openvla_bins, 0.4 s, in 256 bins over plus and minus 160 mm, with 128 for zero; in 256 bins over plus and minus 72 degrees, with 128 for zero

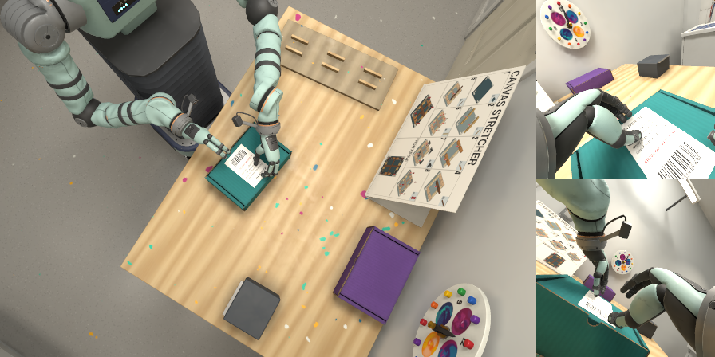R -126 -80 974, 67 49 56, 44 34 -83, 38, tips 13 14 105, 18 65 105, 3 65 105. L -21 -30 989, -37 52 77, -59 -77 24, 25, tips 14 -20 104, 18 -59 105, 4 -58 104. Base. Camera 1902, 1 -19 -98

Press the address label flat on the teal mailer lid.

77 141 95 137 115 131 246 128 117 128 128 139 128 128 139 128 98 107 129 128 129 132 88 128 128 128 128 128 128 128 128 128 128 128 128
